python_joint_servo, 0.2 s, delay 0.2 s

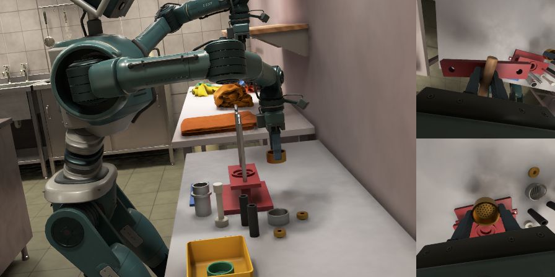R joints 94 14 -106 85 -85 76 -110, 478 -25 134, 0 -1 -100, -1 -100 1, 53. L joints 134 54 -117 99 -64 97 -140, 434 295 369, -1 0 -100, -1 -100 0, 22. Torso joints 387. Base. Camera 320 -1335 496, -2 97 -22, 99 -1 -11
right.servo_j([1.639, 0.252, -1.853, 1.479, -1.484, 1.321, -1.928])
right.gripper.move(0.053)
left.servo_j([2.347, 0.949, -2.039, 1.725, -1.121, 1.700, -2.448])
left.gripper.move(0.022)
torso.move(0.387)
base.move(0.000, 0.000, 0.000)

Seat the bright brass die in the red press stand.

right.servo_j([1.651, 0.260, -1.868, 1.771, -1.549, 1.291, -1.638])
right.gripper.move(0.043)
left.servo_j([2.349, 0.949, -2.038, 1.724, -1.119, 1.703, -2.448])
left.gripper.move(0.000)
